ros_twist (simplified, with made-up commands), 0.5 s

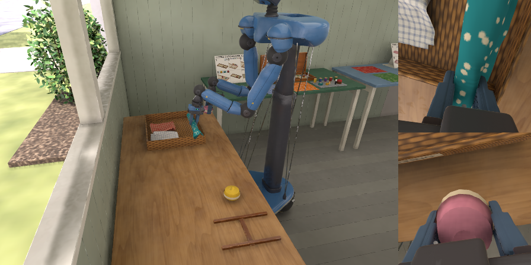R 359 -217 106, 17 0 -99, -1 -100 0, 63. L 516 16 135, 19 0 -98, -98 0 -19, 28. Base. Camera 820 1585 929, -19 -86 -48, -98 22 -2

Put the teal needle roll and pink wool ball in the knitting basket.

right_twist: {linear: {x: 0.000, y: -0.056, z: 0.006}, angular: {x: 0.00, y: 0.00, z: 0.00}}
right_gripper: {position: 0.061}
left_twist: {linear: {x: 0.048, y: -0.121, z: -0.002}, angular: {x: 0.00, y: 0.03, z: 0.00}}
left_gripper: {position: 0.025}
cmd_vel: {linear: {x: 0.000, y: 0.000}, angular: {z: 0.000}}
